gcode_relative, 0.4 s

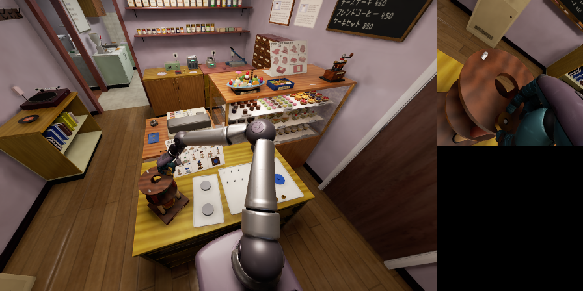R 544 246 326, 0 -1 -100, 12 99 -1, 16, tips 15 25 124, 15 68 125, 7 43 74, -10 40 66, -22 39 60. Base. Camera 21 128 979, 68 -22 -70, -30 -95 0

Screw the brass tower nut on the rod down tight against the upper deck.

G91 G1 X-0.7 Y0.7 Z-1.3 A0.2 B0.1 C2.0 S15.4
M100 (thumb) -0.3 -2.5 0.1
M100 (index) 0.1 -3.0 0.1
